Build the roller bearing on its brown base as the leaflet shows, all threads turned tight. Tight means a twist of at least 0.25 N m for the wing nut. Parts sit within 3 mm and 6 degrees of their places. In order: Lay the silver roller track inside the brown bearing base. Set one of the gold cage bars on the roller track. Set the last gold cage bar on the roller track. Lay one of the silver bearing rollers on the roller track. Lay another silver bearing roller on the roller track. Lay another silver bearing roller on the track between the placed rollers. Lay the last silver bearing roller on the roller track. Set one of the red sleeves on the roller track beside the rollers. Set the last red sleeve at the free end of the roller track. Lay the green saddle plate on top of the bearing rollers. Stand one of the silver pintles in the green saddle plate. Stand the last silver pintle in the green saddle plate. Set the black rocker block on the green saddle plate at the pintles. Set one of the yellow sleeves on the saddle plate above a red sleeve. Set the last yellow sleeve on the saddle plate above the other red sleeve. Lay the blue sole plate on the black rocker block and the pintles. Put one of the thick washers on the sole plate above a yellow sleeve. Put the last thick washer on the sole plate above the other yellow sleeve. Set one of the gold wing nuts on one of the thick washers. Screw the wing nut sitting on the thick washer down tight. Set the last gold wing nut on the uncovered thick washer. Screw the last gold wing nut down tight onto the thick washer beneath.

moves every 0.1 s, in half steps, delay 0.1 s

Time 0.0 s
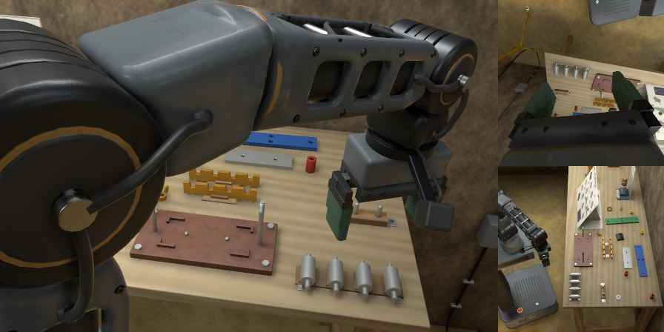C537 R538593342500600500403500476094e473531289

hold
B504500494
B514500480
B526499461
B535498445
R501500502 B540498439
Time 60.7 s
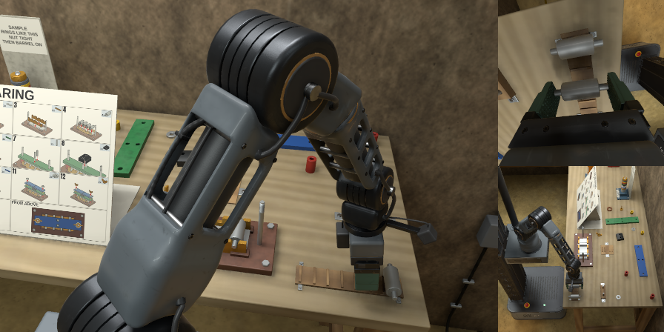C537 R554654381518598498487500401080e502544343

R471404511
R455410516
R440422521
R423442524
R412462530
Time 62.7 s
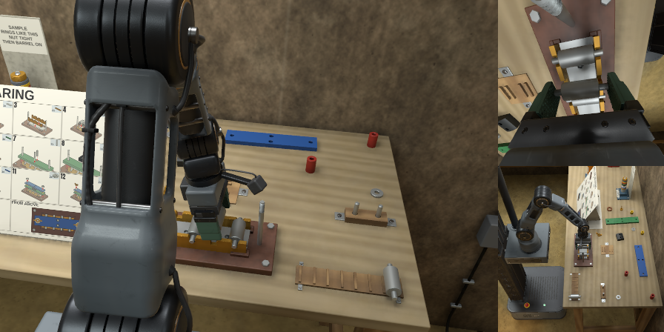C537 R486656404517598498487500401080e473541352

hold
hold
hold
R499500499
R499502499
R499504499
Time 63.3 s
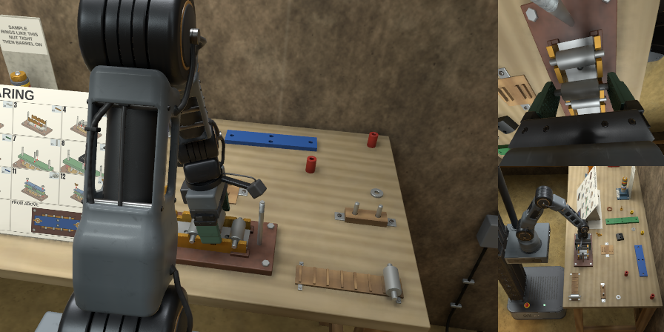C537 R486657403517598498487500401080e473541353

R500508500
R501510499
R500510500
R500510500
R500510500
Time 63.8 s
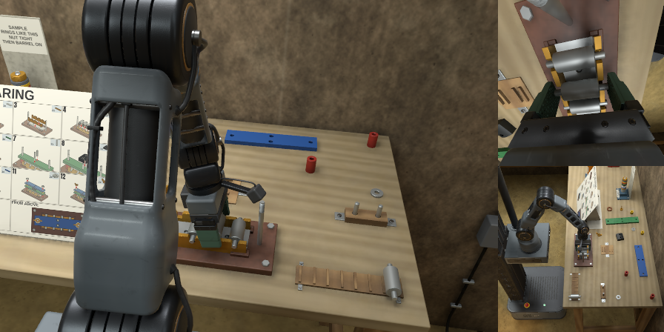C537 R486660403517598498487500401080e473543355

R500508500
R500508500
R500506500
hold
R500502500500500500510
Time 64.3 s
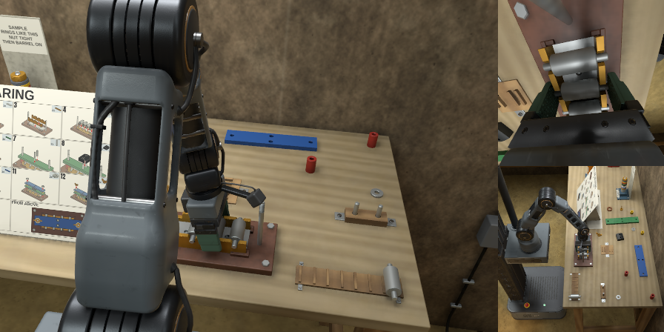C537 R486662403517598498487500401080e473544356

R500502500500498500508
hold
hold
hold
hold
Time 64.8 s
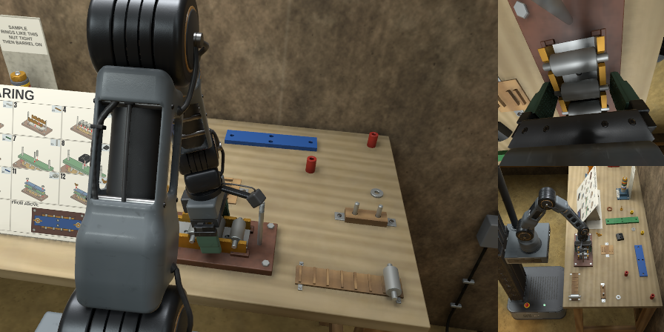C537 R486662403517598498487500401088e473544356

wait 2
R500476500
R507452498
R532440489500500503500
R562442481499500507506
R584456477500500511500
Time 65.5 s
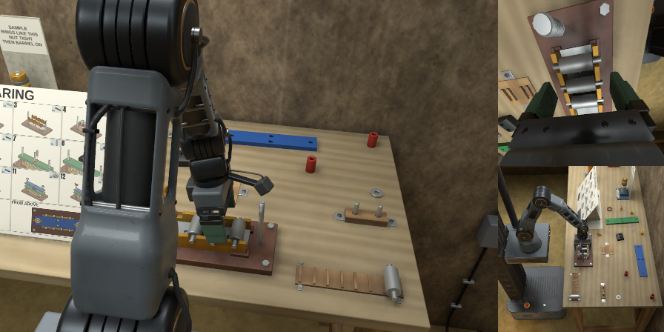C537 R490652402516599498488500401088e474540350

R595474474502500513500
R601488471502502510500
R602496469502500510500
R603500468500500511500
R603500468500500511500
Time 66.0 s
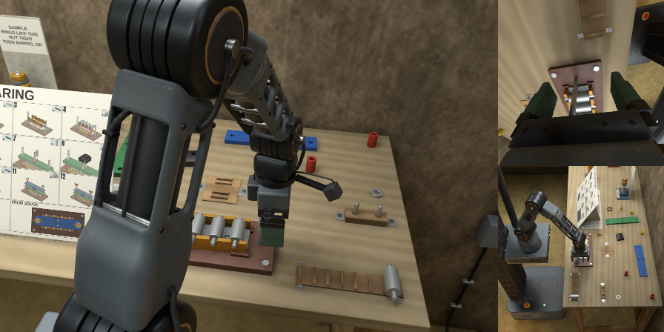C537 R519647394503600500487500401094e486538342

R602500469500500511500
R602500469502500513500
R602502469502500513500
R602504469502500510500
R601510471502500510500
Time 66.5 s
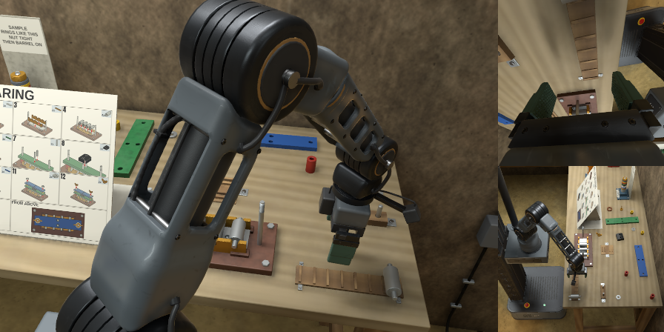C537 R547647385491600501487500401094e502544342

R597516472500500511500
R583528476500500508500
R564536480500500506500
R542534487502500504500
R525524493
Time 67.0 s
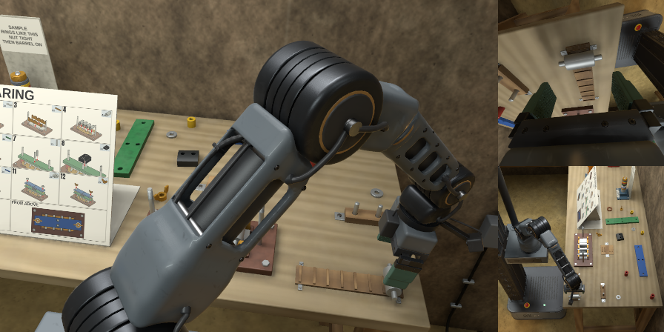C537 R566654380484599502487500401094e516553343

R511512497500500500500
hold
R500500500
hold
R500502500
R499516501
R500530503
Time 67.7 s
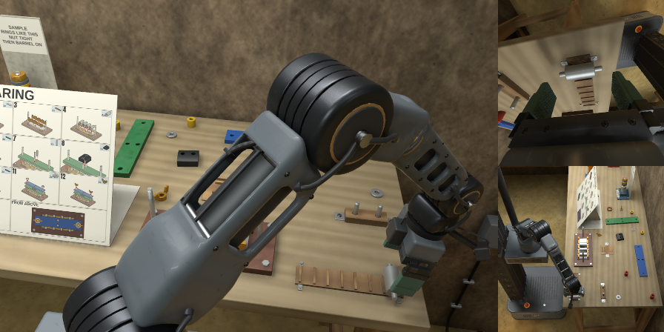C537 R569656379483599502487500401094e519557343

R500540503
R500542500
R500534500
R500522500
R500510500
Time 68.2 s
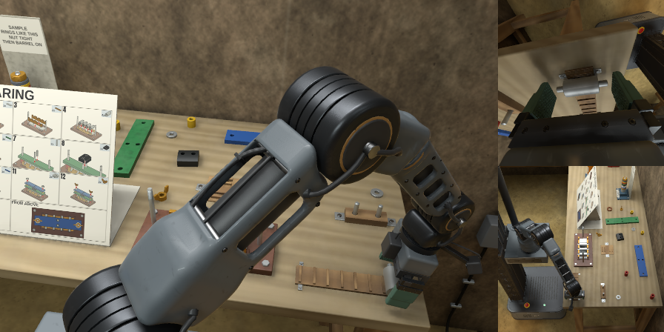C537 R569666379483599502487500401094e523562345

hold
hold
R500500500500500500476
hold
hold
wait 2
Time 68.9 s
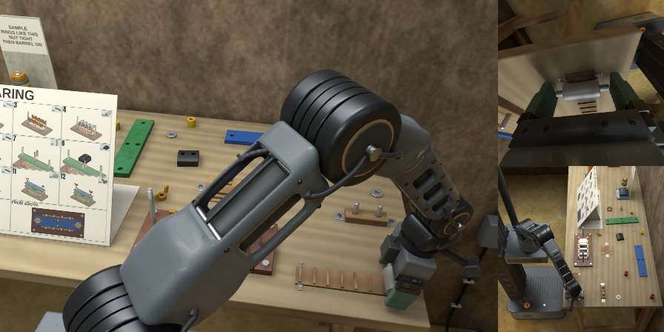C537 R569667379483599502487500401083e523562345

hold
hold
hold
R500476500
R494454500
R467440497
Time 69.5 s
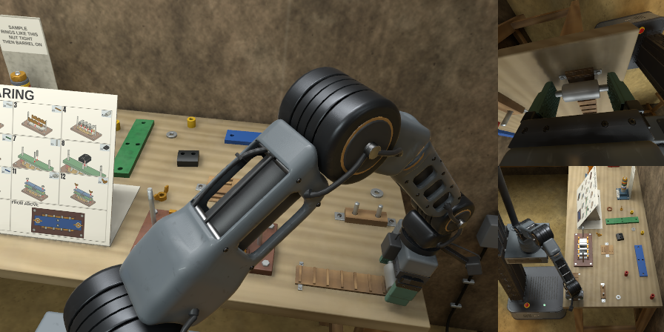C537 R569664379483599502487500401080e522561345

R435440494
R412446492
R401454490
R396460491
R392464493
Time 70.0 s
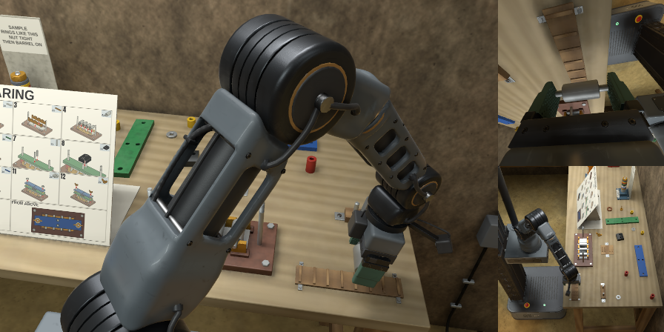C537 R548650377484599502487500401079e507546340

R391472497
R391478503
R390488510
R389496517
R392498525
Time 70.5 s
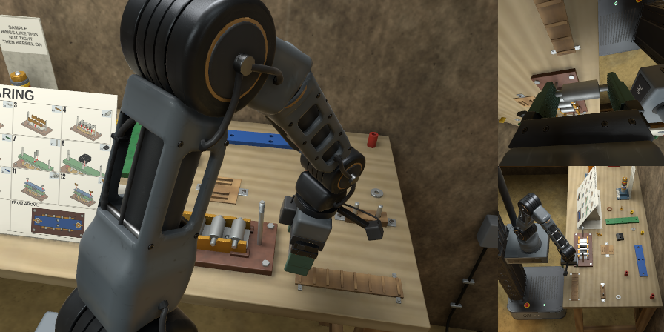C537 R519645378484599502487500401079e488536333

R395498534
R398502542
R400508549
R403512555
R405516559
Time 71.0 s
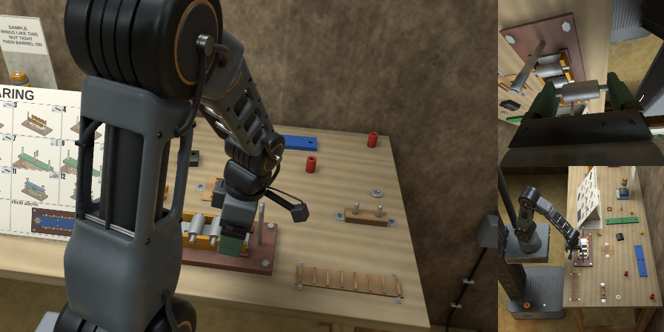C537 R491646388484599502487500401079e478534334

R408520562
R412522563
R423522557
R437522545
R460524528
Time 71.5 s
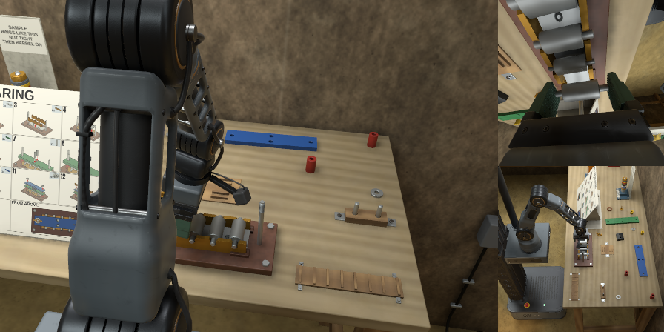C537 R469652403484599502487500401079e473538346

R482526513
R496516504
hold
hold
hold
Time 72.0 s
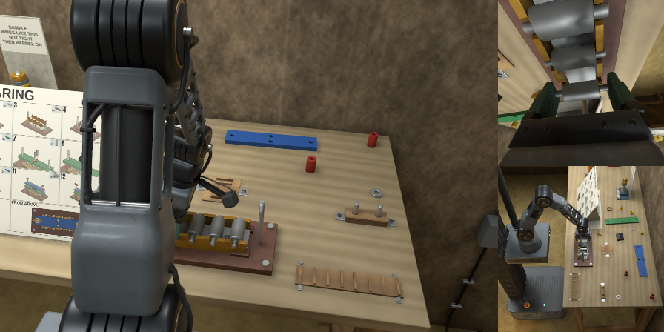C537 R465656406483599502487500401079e471541352

hold
R500502500
R500504500
R501508501
R500508500
R500510500
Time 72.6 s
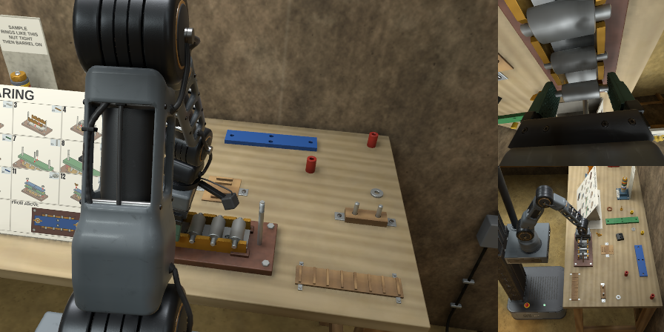C537 R465658406483599502487500401079e471542353

R500510500
R500510500
R501510499
R501510499
R500508500
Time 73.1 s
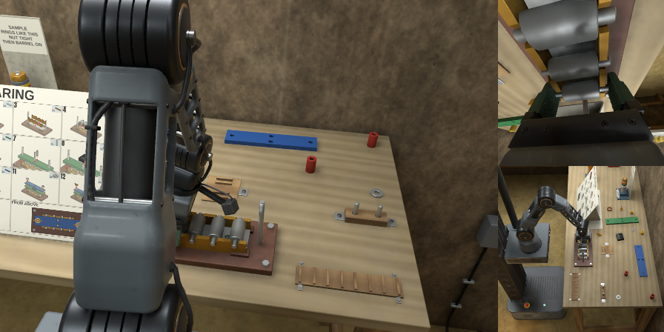C537 R465661406483599502487500401079e471543356

R500504500
R500502500500500500510
R500502500499500501508
hold
R500502500500500500500
hold
